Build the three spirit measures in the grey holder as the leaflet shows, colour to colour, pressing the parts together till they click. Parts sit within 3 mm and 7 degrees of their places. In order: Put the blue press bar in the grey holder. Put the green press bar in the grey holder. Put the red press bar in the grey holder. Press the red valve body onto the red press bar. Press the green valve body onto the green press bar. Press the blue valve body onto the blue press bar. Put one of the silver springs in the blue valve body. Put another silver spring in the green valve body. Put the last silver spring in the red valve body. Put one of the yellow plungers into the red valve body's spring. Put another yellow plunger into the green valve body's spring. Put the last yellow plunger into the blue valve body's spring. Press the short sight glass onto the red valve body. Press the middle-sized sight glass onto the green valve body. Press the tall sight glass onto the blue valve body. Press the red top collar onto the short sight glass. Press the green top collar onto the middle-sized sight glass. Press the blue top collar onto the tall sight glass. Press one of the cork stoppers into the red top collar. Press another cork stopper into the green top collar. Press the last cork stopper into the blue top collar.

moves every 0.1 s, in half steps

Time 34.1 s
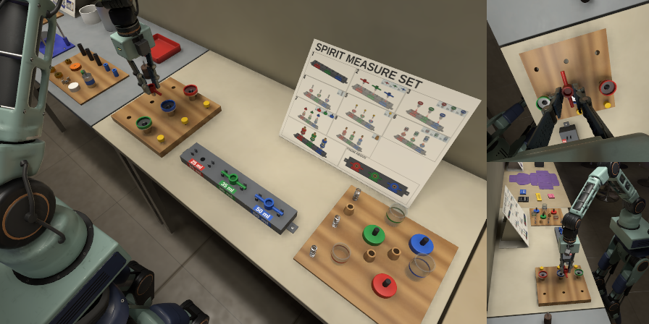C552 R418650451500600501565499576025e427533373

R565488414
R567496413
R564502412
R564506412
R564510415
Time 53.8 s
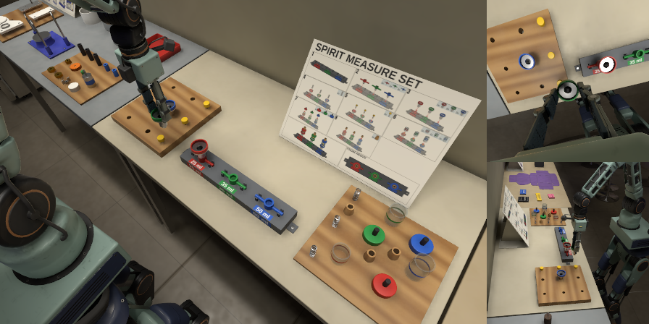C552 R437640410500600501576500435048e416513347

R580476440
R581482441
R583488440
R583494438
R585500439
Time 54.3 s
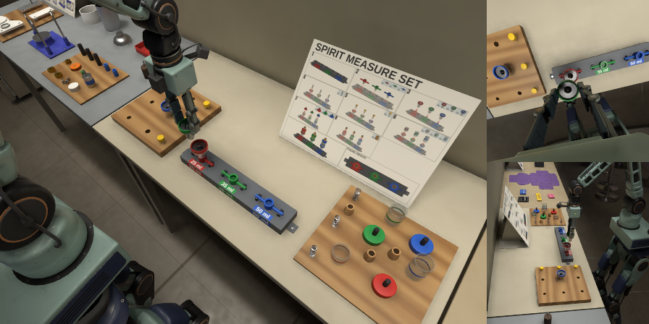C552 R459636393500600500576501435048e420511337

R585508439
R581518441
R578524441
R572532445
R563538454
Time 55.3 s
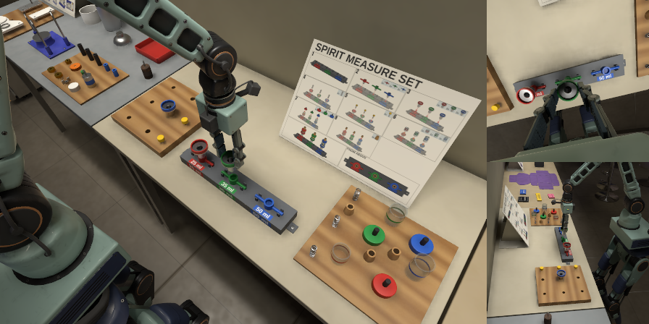C552 R485648375500600500576500435048e434515339

hold
R500502500
R499512498
R499522498
R499526498
R498528501
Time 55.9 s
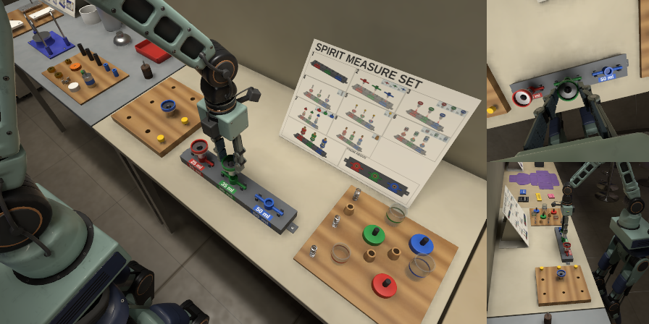C552 R484652375500600500576500435048e436516341

R498530501
R500530500
R500534500
R500536500
R499530498
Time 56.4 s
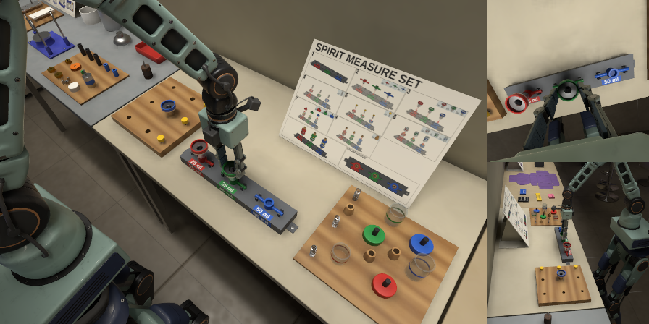C552 R484658375501600501576500435048e440519344

hold
hold
R499520498
R499512498
R499502498
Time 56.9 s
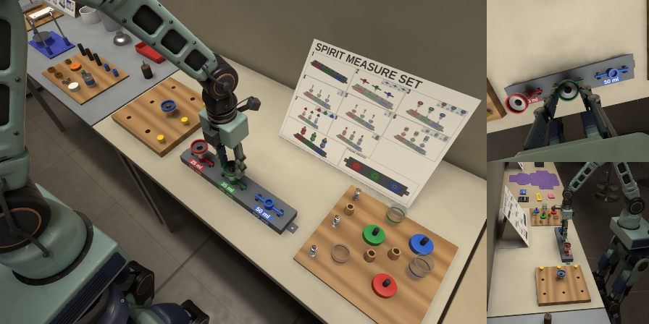C552 R484658375501600501576500435048e439519344

R499494498
R499492498
hold
hold
hold
R500502500
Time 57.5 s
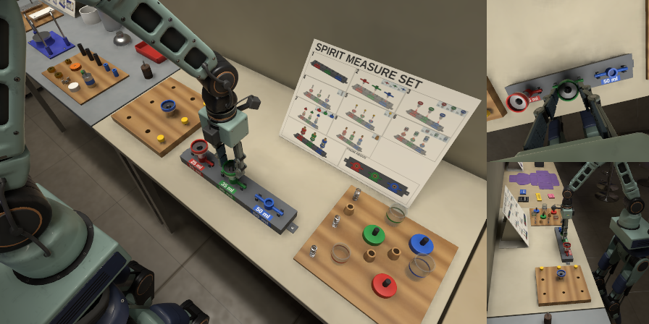C552 R484657375500600500576500435048e439518343

R500506500
hold
hold
hold
R500500500498500501512
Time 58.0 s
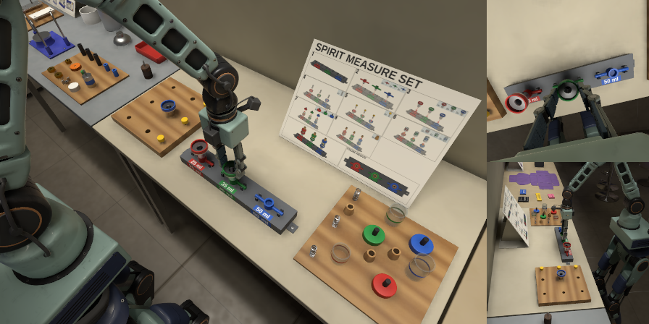C552 R484658375500600500576500435048e439519344

hold
hold
hold
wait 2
R500494500
R500486500
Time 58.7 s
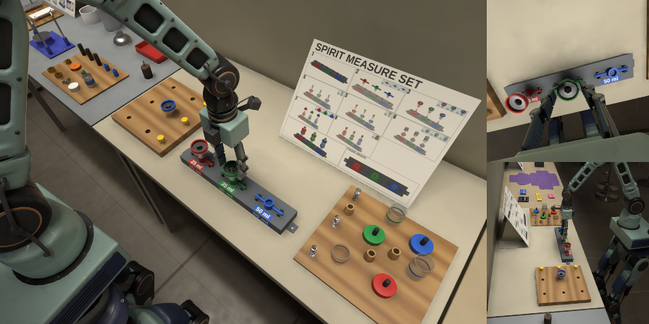C552 R484657375500600500576500435060e439519344

R499480498
R497476502502500499503
R488472518
R473470535
R455474559
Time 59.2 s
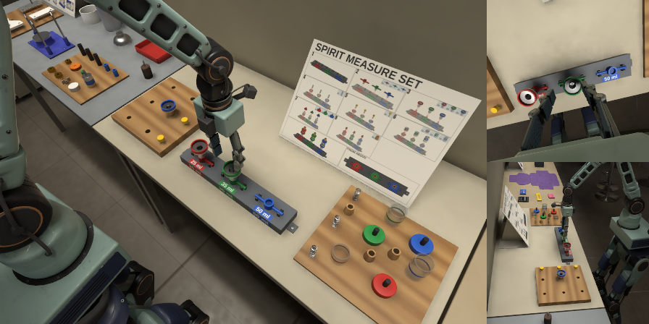C552 R483651377500600500576500435063e434516342

R441482577
R435488586
R433494590
R433498587
R433502590
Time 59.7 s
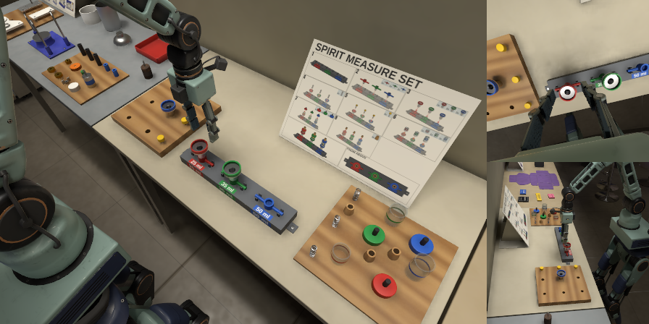C552 R466647399501600500576499435063e427517349

R433504587
R433506587
R435508586
R433510587
R433512587
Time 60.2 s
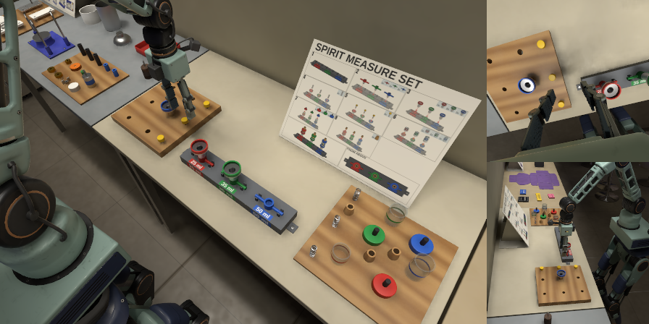C552 R446649425500600499576499435063e421523362

R435514586
R439518581
R445520572
R461520550
R478516529
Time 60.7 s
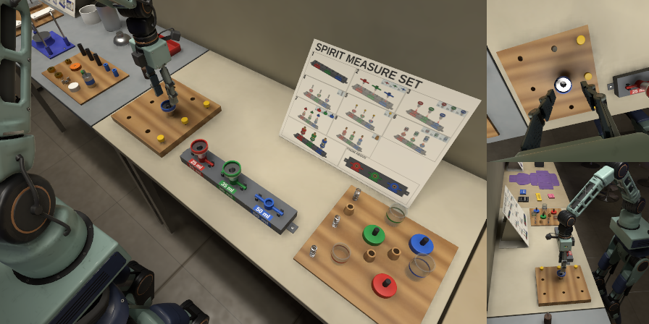C552 R431653444500600499576499435063e415533375

R492508513
hold
R500500500
hold
R500502500
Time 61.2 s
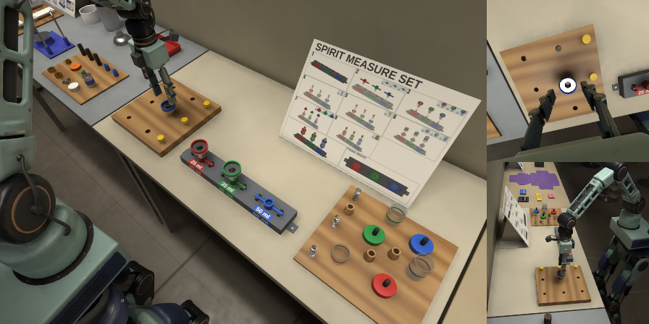C552 R429655446500600500576500435063e415534376

R500512500
R499524498
R499534498
R500534500
R500528500
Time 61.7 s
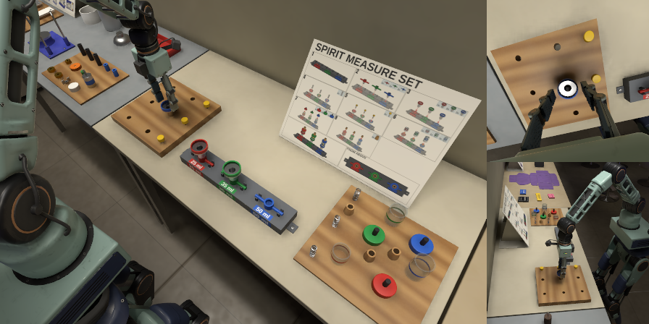C552 R429662446500600500576500435063e415536379

R500516500
R500506500
R500502500
R500500500500500500460
R500500500500500500460
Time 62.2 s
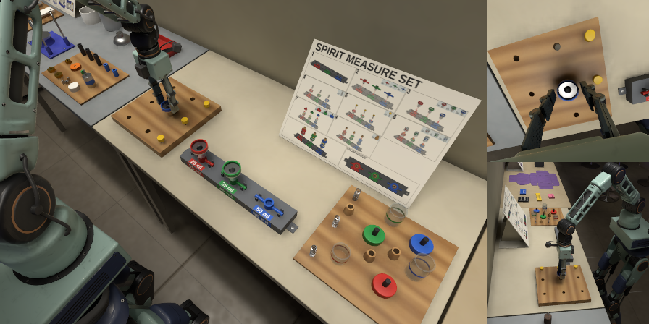C552 R429664446500600500576500435056e415537379

R500500500500500500460
R500500500500500500460
R500500500500500500490
R500500500500500500490
R500500500500500500490
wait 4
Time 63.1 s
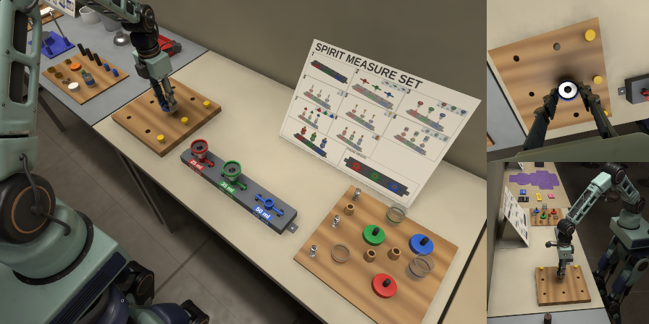C552 R429664446500600500576500435048e415537379

R500492500
R500484500
R500476500
R502470499
R513458487
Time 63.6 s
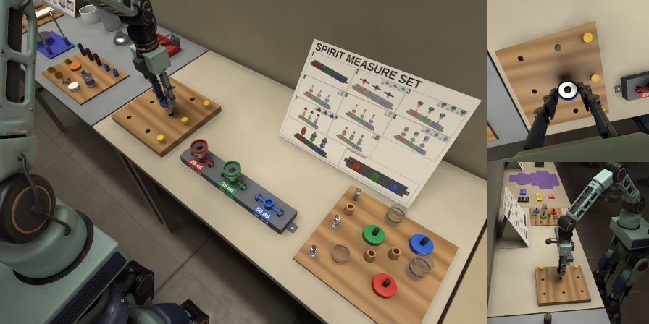C552 R429658446500600500576500435048e415535377

R525448469
R542438451
R553436436
R562442428
R566448425
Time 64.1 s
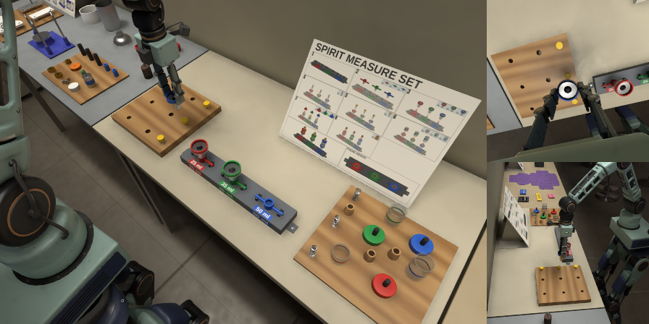C552 R443642430500600501576501435048e419523363

R566456423
R565462421
R569468419
R570474418
R572482416
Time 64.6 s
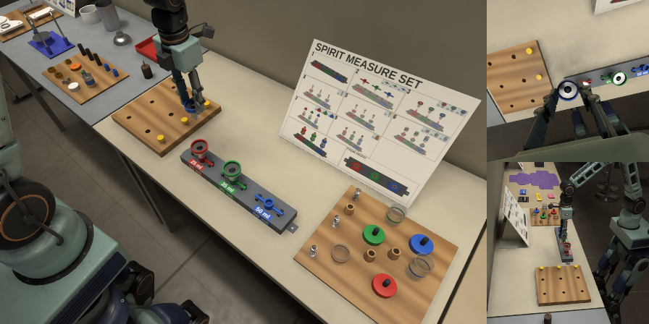C552 R462633408500600501576500435048e422515347

R574486415
R570492418
R572498416
R572504414
R572510417
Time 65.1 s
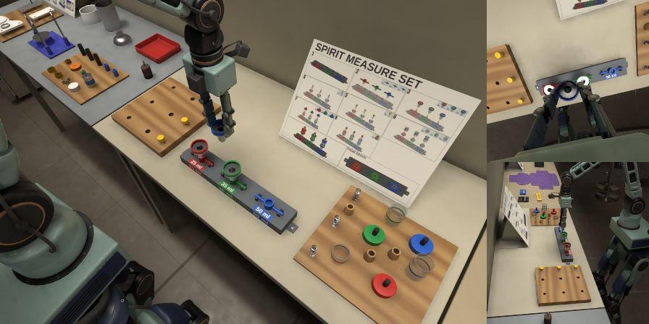C552 R479632388500600501576501435048e426512338

R572518416497502499500
R570524418
R570530418
R569536419
R562542428
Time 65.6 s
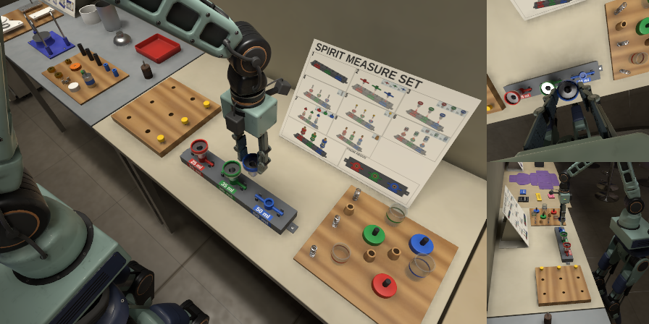C552 R501640363499600500575500434048e437515336

R555544438
R540538455
R521526474
R508512490
hold
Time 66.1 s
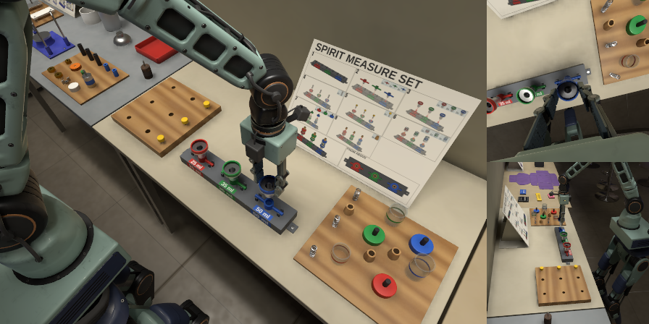C552 R508648355500600500575500434048e445519336

R500500500
hold
R500502500
R498512501
R497522499
R497528499
